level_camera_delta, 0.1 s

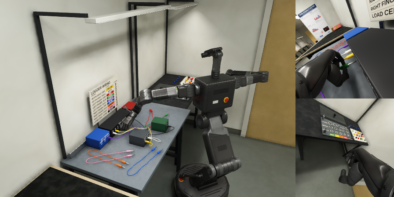R 727 947 2235, 0 100 0, -45 0 89, 16, tips 17 25 106, 17 69 107, 6 44 74, -10 40 66, -22 39 60. L -222 1098 1685, -33 92 -22, 37 34 86, 0, tips 18 -37 106, 19 -59 108, 6 -45 63, -10 -43 56, -22 -42 51. Base. Camera 1947, 0 43 90, 100 1 0

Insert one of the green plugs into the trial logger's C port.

R500500500500500500501t500500500i500500500m500500501r500500500l500500500 L494500503500500500500t503478486i504522485m500501501r500500500l500500500
